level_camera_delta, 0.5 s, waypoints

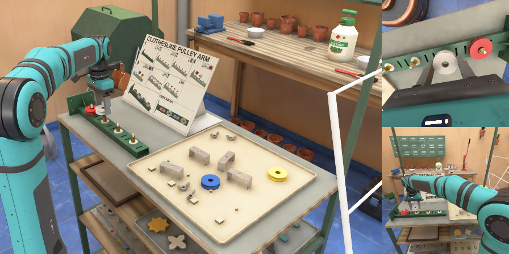R -310 584 1161, 0 100 0, -66 0 75, 55. Camera 667, 1 49 87, 100 -2 0

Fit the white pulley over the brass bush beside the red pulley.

R500507499500500500489
